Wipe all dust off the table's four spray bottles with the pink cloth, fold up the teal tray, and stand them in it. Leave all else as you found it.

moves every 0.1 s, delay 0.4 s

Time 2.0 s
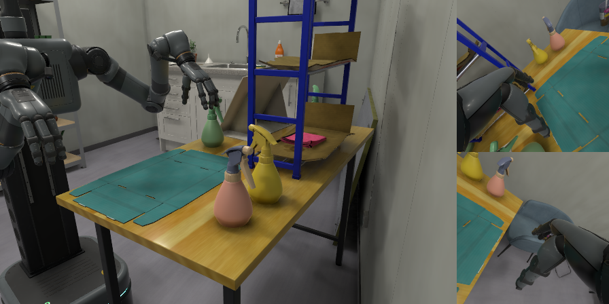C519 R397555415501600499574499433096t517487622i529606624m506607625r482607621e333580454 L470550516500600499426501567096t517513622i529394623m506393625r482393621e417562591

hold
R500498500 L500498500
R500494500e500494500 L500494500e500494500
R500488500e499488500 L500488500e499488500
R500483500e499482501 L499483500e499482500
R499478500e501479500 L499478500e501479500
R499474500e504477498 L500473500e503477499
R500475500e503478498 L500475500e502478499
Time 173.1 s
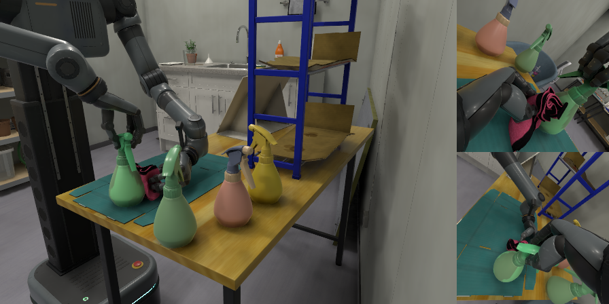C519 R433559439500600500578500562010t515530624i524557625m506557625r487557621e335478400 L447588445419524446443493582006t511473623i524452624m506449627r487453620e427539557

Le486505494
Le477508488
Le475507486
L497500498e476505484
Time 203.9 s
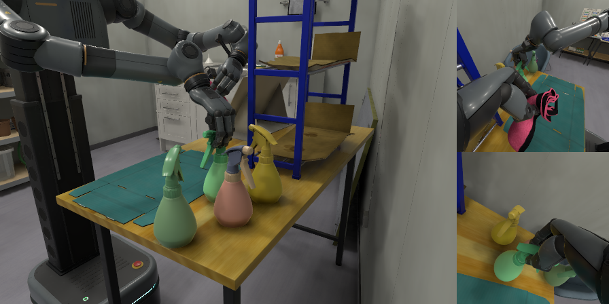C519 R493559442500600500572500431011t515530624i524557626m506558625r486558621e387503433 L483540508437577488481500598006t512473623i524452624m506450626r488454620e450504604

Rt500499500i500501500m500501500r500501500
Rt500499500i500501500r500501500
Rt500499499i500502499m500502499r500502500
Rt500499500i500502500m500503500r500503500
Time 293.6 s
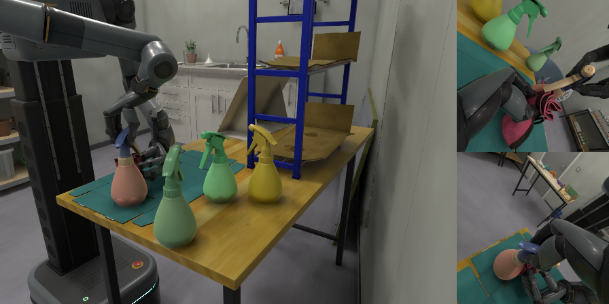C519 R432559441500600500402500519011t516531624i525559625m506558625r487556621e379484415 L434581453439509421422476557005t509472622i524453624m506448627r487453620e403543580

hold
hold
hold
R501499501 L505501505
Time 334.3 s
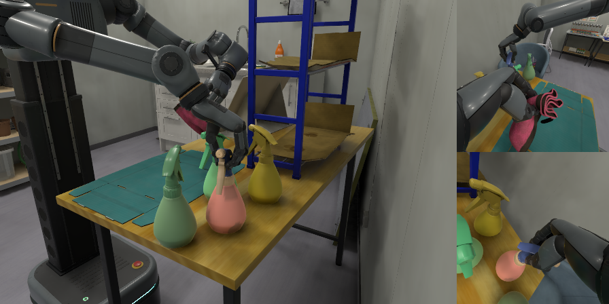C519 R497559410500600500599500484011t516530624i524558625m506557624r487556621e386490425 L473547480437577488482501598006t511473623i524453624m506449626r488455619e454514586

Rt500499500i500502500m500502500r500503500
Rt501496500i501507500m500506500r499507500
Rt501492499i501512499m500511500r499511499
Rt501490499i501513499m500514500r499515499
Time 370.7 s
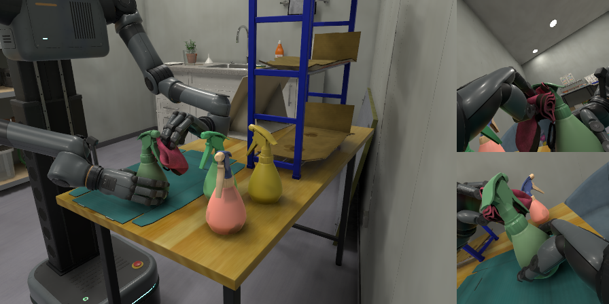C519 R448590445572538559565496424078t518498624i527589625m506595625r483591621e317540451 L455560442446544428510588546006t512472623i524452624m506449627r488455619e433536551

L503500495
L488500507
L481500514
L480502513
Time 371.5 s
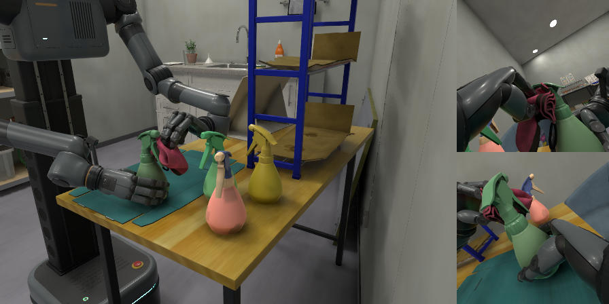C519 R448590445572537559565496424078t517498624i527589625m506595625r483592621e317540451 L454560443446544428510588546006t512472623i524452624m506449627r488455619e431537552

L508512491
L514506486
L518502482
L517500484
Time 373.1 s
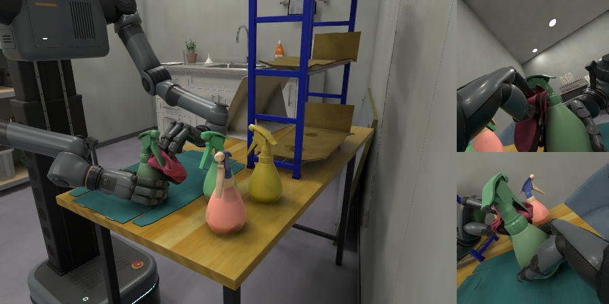C519 R449590445572537559565496424079t519497624i527589625m506595625r483591621e317539451 L455567442447544428509588546006t512472623i524451624m506449627r488455619e432536548

L518500484
Rt496537500 L510499489
Rt498537500 L495499501
L484500510
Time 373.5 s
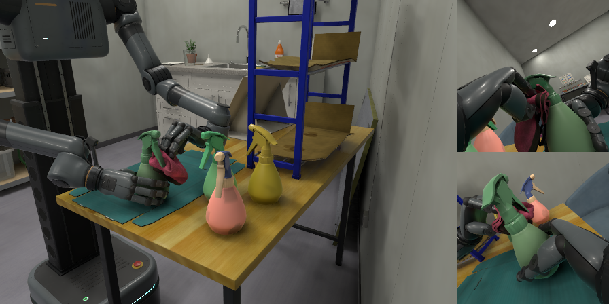C519 R449590445572538559565496424079t520497625i527590625m506595625r483591621e317539450 L457567441445544429509588547006t512472623i524452624m506449627r488455619e436533543

L480500514
L489500507
L504501495
L514501486
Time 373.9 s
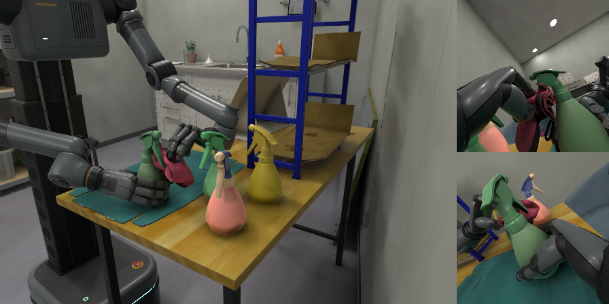C519 R449590444572538559565496424078t520498625i527590625m506595625r483591621e317540451 L460567439445544429510588547006t512472623i524452624m506449627r488455619e437531540

L518500483
hold
L495500501
L484500510
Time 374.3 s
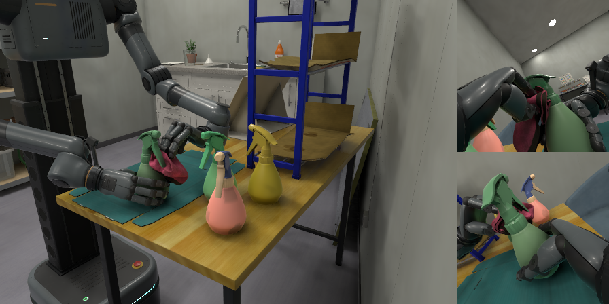C519 R449590445572538559565496424077t520499625i527590625m506595625r483591621e317539450 L456567442445544429510588547006t512472623i524452624m506449627r488455619e433535545

L480500514
L480499514
L479499514
L477499515
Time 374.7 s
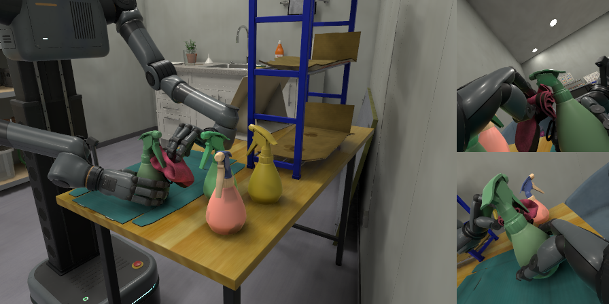C519 R449590445572538559565496424077t521499625i527590625m506595625r483591621e317540451 L459567439445544429510588547006t512472623i524452624m506449627r488455619e435533543

L473501517500502501500
L480503511
L497504497
L510504486
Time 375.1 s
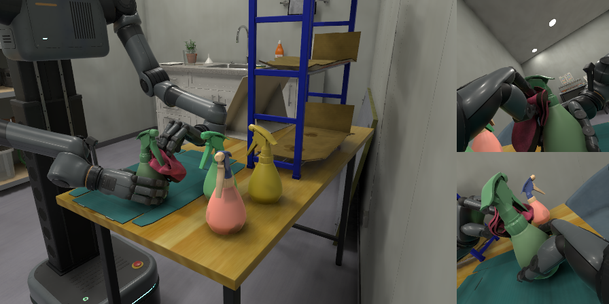C519 R448590445572537559565494424078t517497624i527588625m506595625r483591621e317539450 L452566444446544428510588547006t512472623i524451624m506449627r488455619e429538550

L515504483
Rt497537501 L508502490
Rt494536500i499481499 L493500502
L482499511
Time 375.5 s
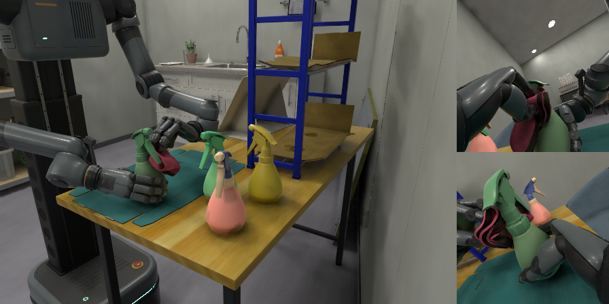C519 R448589445572537559565493424078t517497624i527588625m506595625r483591621e317538448 L449565448446544428510588547006t512472623i524451624m506449627r488455619e426539553

Rt499538501 L478497514
L485494508
L498489496
L511486487
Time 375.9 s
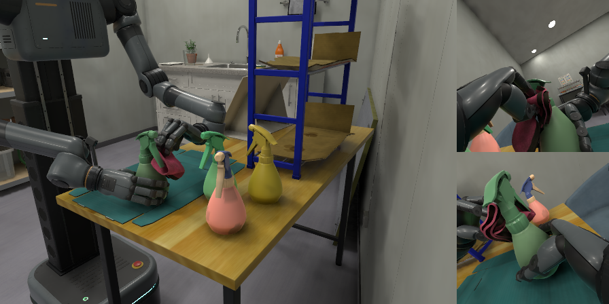C519 R448590445572537559565495424078t518497624i527588625m506595625r483591621e317539450 L451565447446544429510588547006t512472623i524451624m506449627r488455619e426540554

L517488484
Rt496537501 L510492490
L496494502
Rt495537501 L485495510
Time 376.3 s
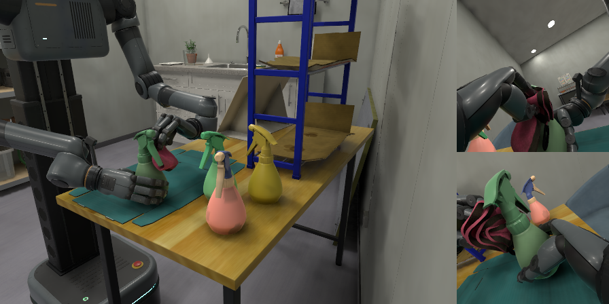C519 R448590444572537559565495424079t519497624i527589625m506595625r483591621e317539449 L447563450446545429510588547006t512473623i524451624m506449627r488455619e423541558

L481496513
L488497507
Rt496538501i499482500 L503499495
L514499487
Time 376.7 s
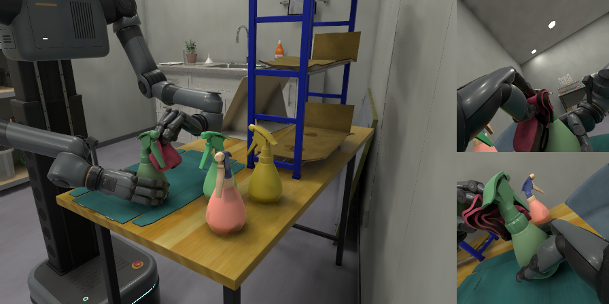C519 R449590445571538559565496424079t520496624i527589625m506595625r483591621e317539450 L450559447445544429510588547006t512473623i524451624m506449627r488455619e426540555

L518498484
L510498490
L495499502
Rt494538501i499481500 L489500507
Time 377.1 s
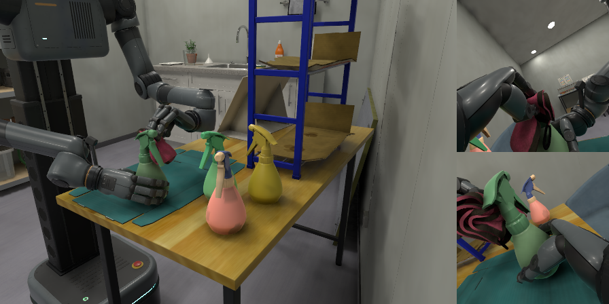C519 R448590445571538559565495424080t518496624i527589625m506595625r483591621e317539450 L446557450445544429510588547006t512473623i524451624m506449627r488455619e422541559

hold
L498500499
hold
Rt502539501
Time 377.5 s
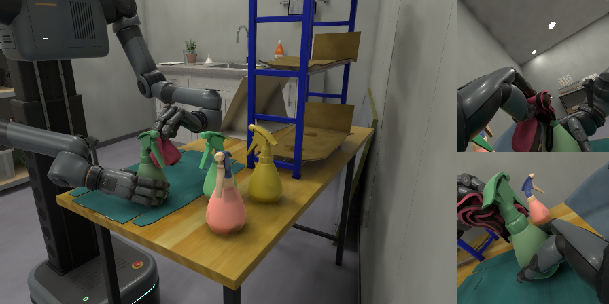C519 R449590445571538559565496424080t519496624i527589625m506595625r483591621e317540451 L450557448445544429510588547006t512473623i524451624m506449627r488455619e425540556

hold
hold
L501502498
Rt497537500 L506511493
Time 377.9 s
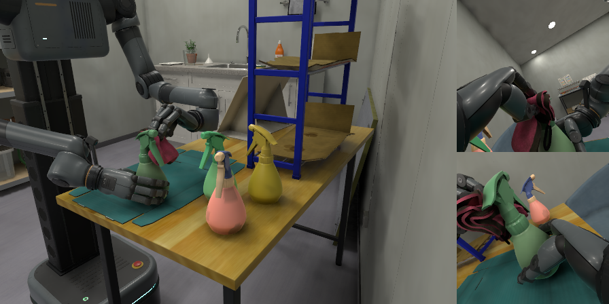C519 R449590445571538559565496424081t516495624i527589625m506595625r483591621e317539450 L448557449445544429510588547006t512473623i524451624m506449627r488455619e423541557

L512521488
L515526485
Rt495535500i499480499m500476497 L516526485
L517518485
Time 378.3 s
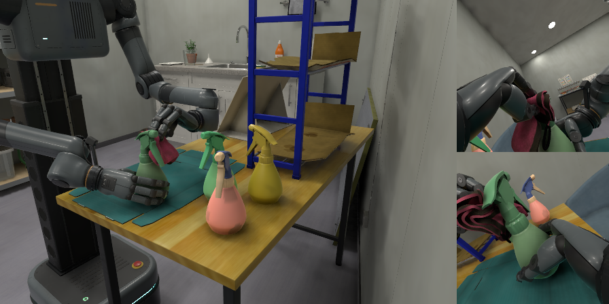C519 R449590445572538559565495424078t520497624i527589625m506595625r483591621e317539450 L448557448445544429510588547006t512472623i524451624m506449627r488455619e424540556

L517508484
L518502483
Rt494535500r501493500 L517500485
Rt499536501i499482500r500494500 L504500496
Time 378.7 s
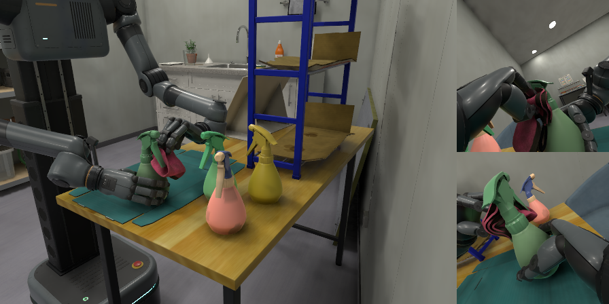C519 R449590445571538559565496424078t520498624i527590625m506595625r483591621e317539450 L454566444445543429509588546006t512472623i524451624m506449627r488455619e430537547

L489501507
L481501513
L482500512
L496500501
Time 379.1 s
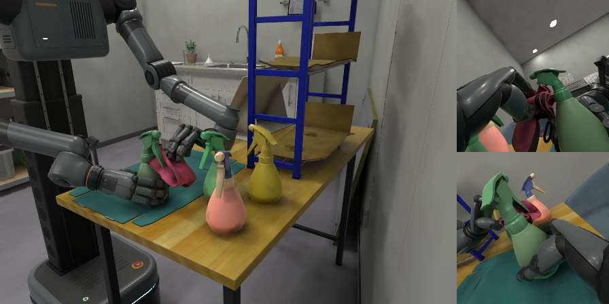C519 R449590445571538559565496424078t520498624i527589625m506595625r483591621e317540452 L462567437445543429510588546006t512472623i524451624m506449627r488455619e438529536

L511501490
L518501484
L516500485
L503499495
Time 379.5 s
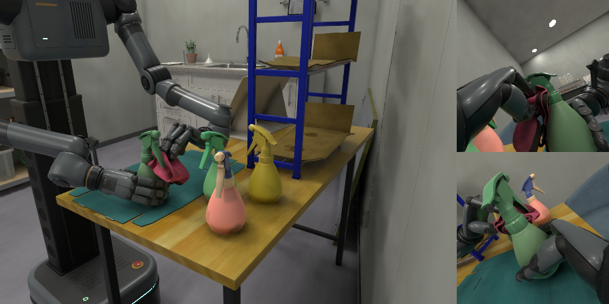C519 R449590445571538559565496424079t520497624i527590625m506595625r483591621e317540451 L455568442445544429510588547006t512473623i524451624m506449627r488455619e432535544

L489500506
L482501513
L482500512
L496500501
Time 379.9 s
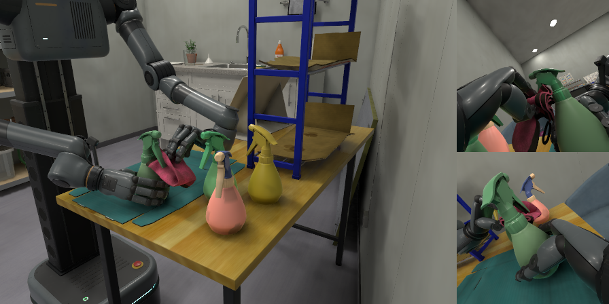C519 R449590445571538559565496424079t521497624i527590625m506595625r483591621e317540451 L461568437445544429510588547006t512473623i524451624m506449627r488455619e438529536

L510501489
L518500483
L517500485
L503500495
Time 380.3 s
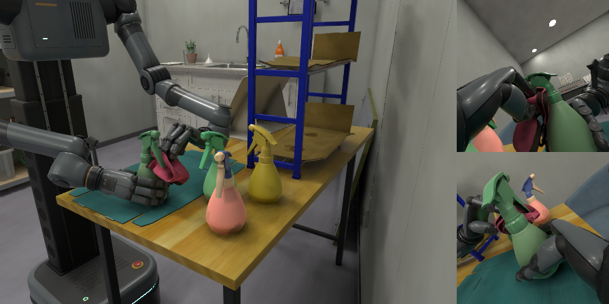C519 R449590445572538559565495424079t521497624i527590625m506595625r483591621e317539450 L455568442445544429510588547006t512473623i524451624m506449627r488455619e431535544

L489500506
L481500513
L482500511
L495501500
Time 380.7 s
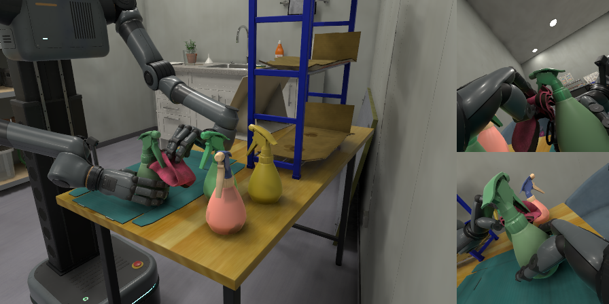C519 R449590445571538559565496424079t521497624i527590625m506595625r483591621e317540451 L461568437445544429510588547006t512473623i524451624m506449627r488455619e438529536

L510501490
L518500484
L517500485
L503499495
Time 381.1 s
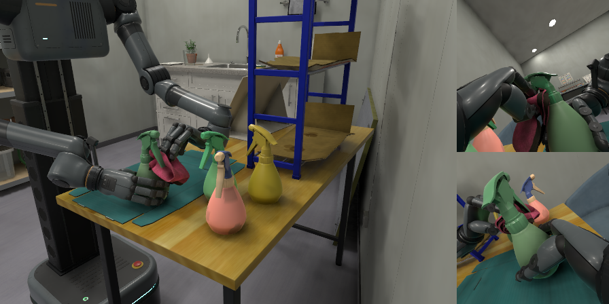C519 R449590445572538559565495424079t521497624i527590625m506595625r483591621e317539450 L455568442445544429510588547006t512473623i524451624m506449627r488455619e431535543

L489500506
L481500513
L481499513
L487494507
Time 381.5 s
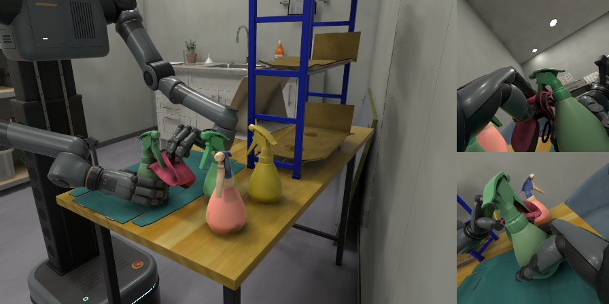C519 R449590445571538559565496424079t521497625i527590625m506595625r483591621e317540451 L461568437445544429510588547006t512473623i524452624m506449627r488455619e438529535

L493487502
L495483501
L496484501
L504490494
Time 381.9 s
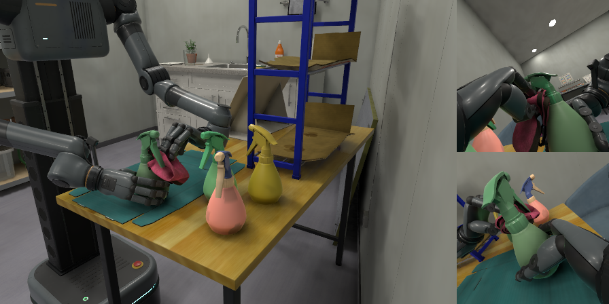C519 R449590445572538559565495424079t521497624i527590625m506595625r483591621e317539450 L454567442445544429510588547006t512473623i524452624m506449627r488455619e429537545

L514497487
L520499482
L518499484
L503499495
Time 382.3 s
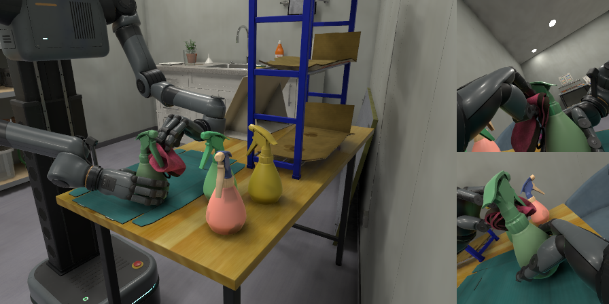C519 R448590445572537559565495424079t520497624i527590625m506595625r483591621e317539450 L453561443445544429510588547006t512473623i524452624m506449627r488455619e427538547

L488500507
L480501514
L481500512
L495501501
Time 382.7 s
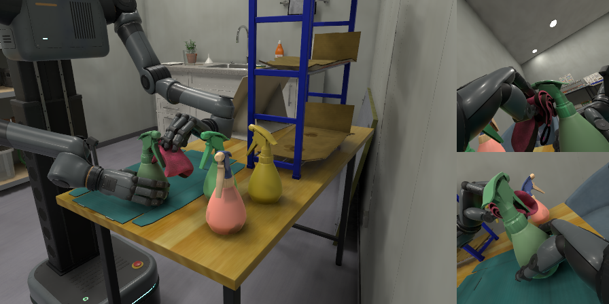C519 R449590445571538559565496424079t522497625i527590625m506595625r483591621e317540451 L460560437445544429510588547006t512473623i524451624m506449627r488455619e433534541

L510501489
L519501483
L518501483
L504500495
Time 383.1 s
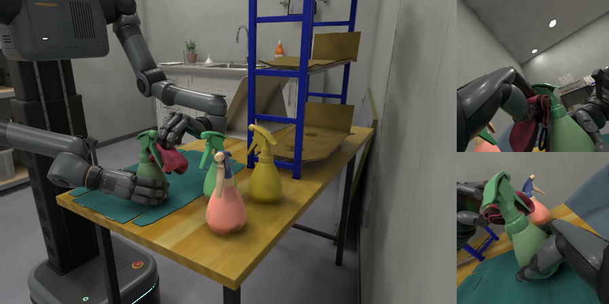C519 R448590445572538559565495424079t520497624i527590625m506595625r483591621e317539450 L453560443446544429510588547006t511473623i524452624m506449627r488455619e427538547

L488500507
L480501514
L481501512
L495501501
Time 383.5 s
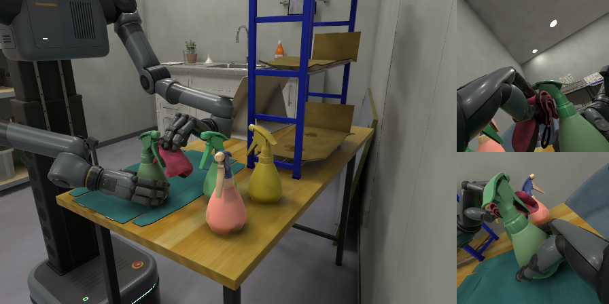C519 R449590445571538559565496424079t521497625i527590625m506595625r483591621e317539451 L459561437445544429510588547006t512473623i524452624m506449627r488455619e433533540

L510501489
L518501483
L518501484
L504501495
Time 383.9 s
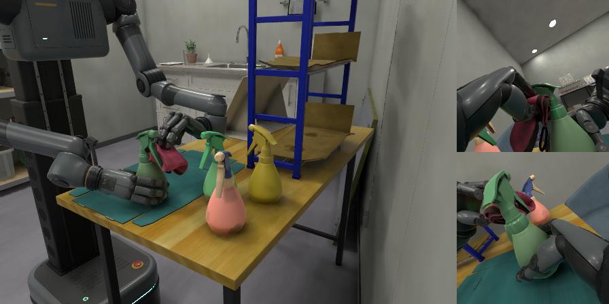C519 R448590445572538558565495424079t520497624i527590625m506595625r483591621e317539450 L453560442446544429510588547006t511473623i524452624m506449627r488455619e427538547

L488500507
Rt496538501m500477498 L480500514
L480501513
L487501507
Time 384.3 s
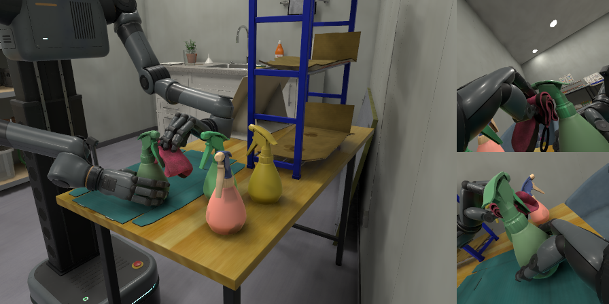C519 R449590445572538559565496424079t521497625i527590625m506595625r483591621e317539451 L459560437445544429510588547006t512473623i524452624m506449627r488455619e433533540

hold
hold
hold
hold
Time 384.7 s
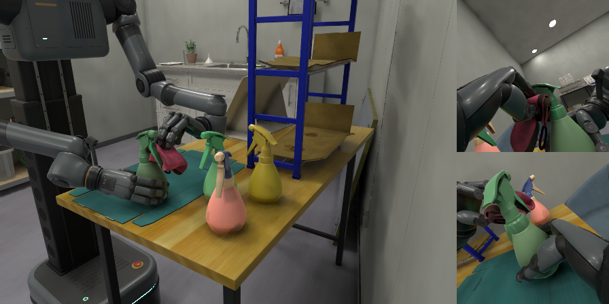C519 R448590445572537558565495424080t520496624i527590625m506595625r483591621e317539450 L453560442446544429510588547006t512473623i524452624m506449627r488455619e426538547

L499500501
L504492511e506501515
L509483520502501499500e512500530
L507478517507501495500e513498532
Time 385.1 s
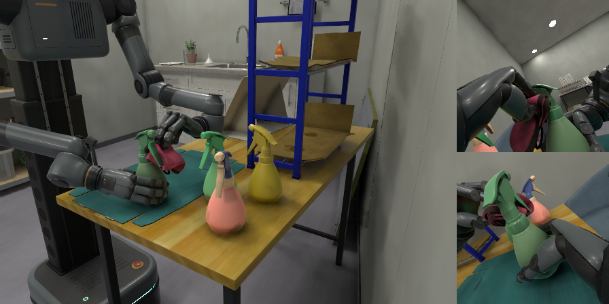C519 R448590445572537558565494424080t519496624i527590625m506595625r483591621e317539450 L452560443446544429510588547006t511473623i524452624m506449627r488455619e425539548

L502477507514501490500
L495478494522501484500
L491478486527500479500
L489479483528500477500
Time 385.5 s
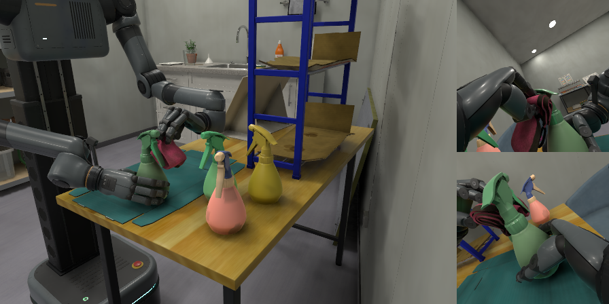C519 R449590445571538559565495424080t520496624i527590625m506595625r483591621e317540451 L454556448446547430512586549006t512473623i524452624m506449627r488455619e428539557

L489480482528501478500
L489480479529501478500e536472466
Rt496537500m500476497 L490481478530502478500e532467453
L496485480525505486500
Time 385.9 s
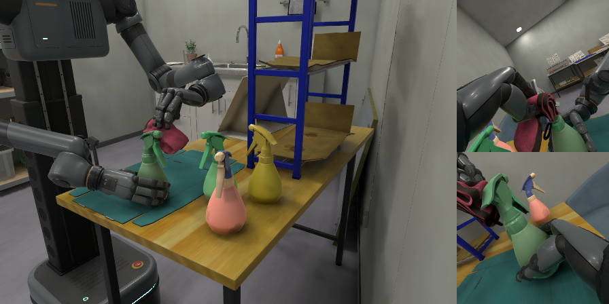C519 R449590445571538559565496424080t520497625i528590625m506595625r483591621e318540451 L452547446462579452531560574006t512473623i524452624m506450626r488455619e440533562

L504493484519508495500
L507509490513509503500
L506520495507508506500
L503517498503504505500
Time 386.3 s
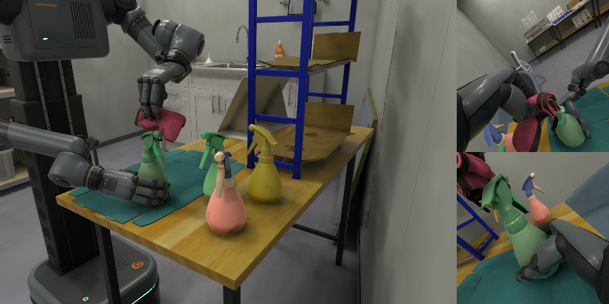C519 R449590445571538559565496424079t520497625i527590625m506595625r483591621e317540451 L448541440487598487544518588006t512474623i523453624m506450626r488455619e451523550

Rt494535500i499480499r501493501 L501507499
L500502500500500500500
L500502500
hold
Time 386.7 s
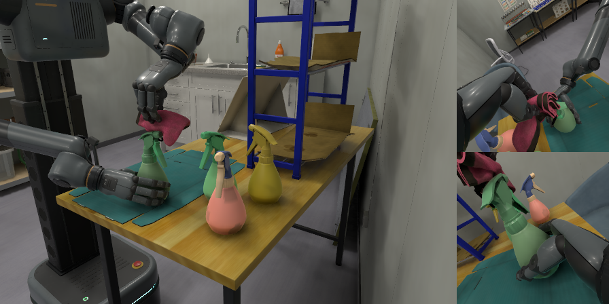C519 R449590445571538559565496424078t521499625i527590625m506595625r483591621e317540452 L450543436487599509555500583006t512474623i523453624m506450626r488455619e455514536

hold
L501502498
L508504493
L515506488
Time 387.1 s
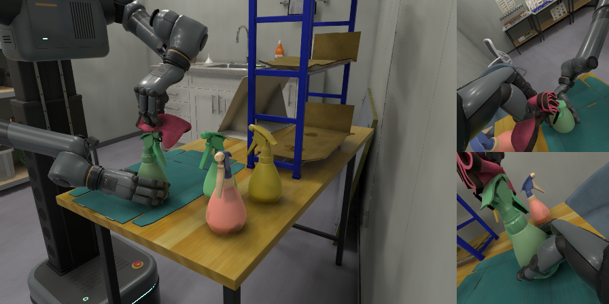C519 R449590445571538559565496424078t520498625i527589625m506595625r483591621e317540452 L450544436485598510556500583006t512474623i523453624m506450626r488456619e455514535

L519506485
L517507486
Rt493535500i499481500r501494500 L504504496
L490499507
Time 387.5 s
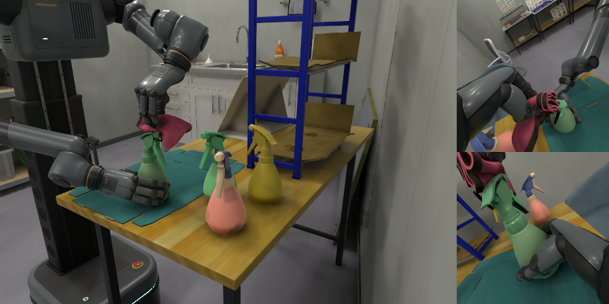C519 R449590445571538559565496424078t520498625i527590625m506595625r483591621e318540452 L451545435485598510556500583006t513474623i523453624m506450626r488456619e455513534

L482497514
L482499513
L496502502
L511506491
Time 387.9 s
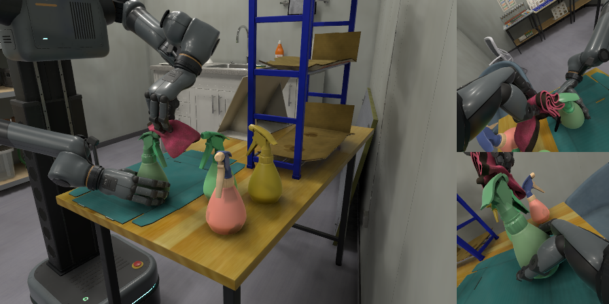C519 R449590445571538559565496424078t520498624i527589625m506595625r483591621e317540452 L456546432485598510556500583006t512474623i523453624m506450626r488455619e455511530

L518507485
L518506486
L504503496
L490499506
